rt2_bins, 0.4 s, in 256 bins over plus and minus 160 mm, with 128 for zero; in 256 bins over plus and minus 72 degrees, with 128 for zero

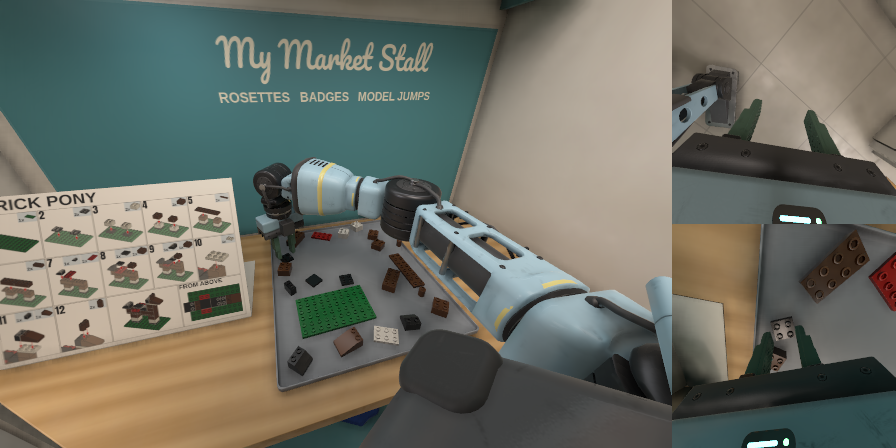R 649 -317 895, -1 -1 -100, -10 -100 1, 32. L -33 293 260, -32 0 -95, 1 100 0, 60. Base. Head -45 31. Camera 193 -64 1286, 61 -61 -52, -71 -71 0

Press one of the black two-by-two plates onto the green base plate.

0 128 128 122 128 128 128 182 128 128 128 128 128 128 115 128 128 128 128 128
